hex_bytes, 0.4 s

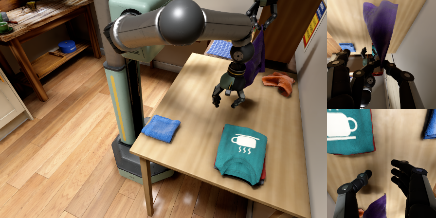R 265 563 617, -1 100 1, -93 -1 37, 45, tips 0 -32 145, 23 31 147, 0 31 147, -23 31 147. L 411 331 837, -8 82 -57, 93 -15 -34, 0, tips 0 10 146, 23 -78 145, 0 -7 148, -23 -86 142. Base. Camera 1508, 0 70 72, 100 -1 0

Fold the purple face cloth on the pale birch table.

800800800800800800A35800800800800800800800800800800800800800800800800800800FFF800800800800800800800800800800800800800800800
